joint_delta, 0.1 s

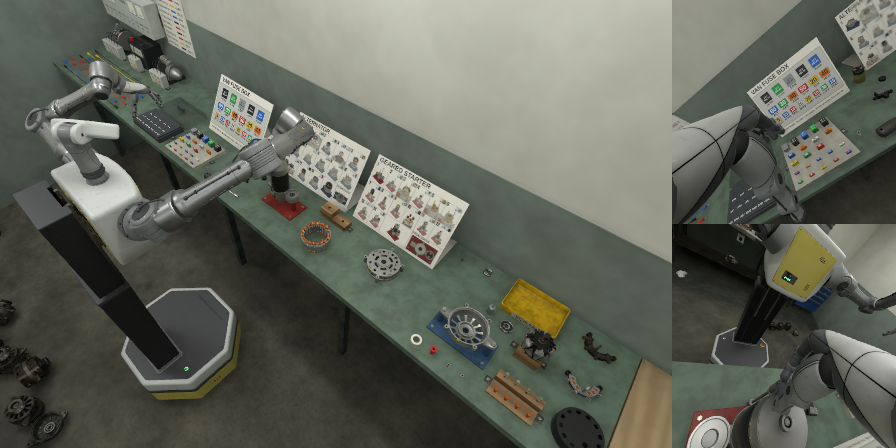R joints 109 51 -120 72 -23 90 52, 593 -166 233, 0 -1 -100, -86 51 -1, 0, tips 18 40 121, 19 61 123, 7 49 67, -11 46 60. L joints -10 85 44 138 87 -89 42, 432 457 305, 0 0 -100, -100 0 0, 104, tips 9 10 133, 25 -112 135, 6 -113 135, -11 -113 131. Torso joints 703. Base. Camera -96 -1156 1254, 49 44 -76, 68 -73 2

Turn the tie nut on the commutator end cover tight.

R504575493588548338691500t500509498i501491496m500500500r500500500 B500500500
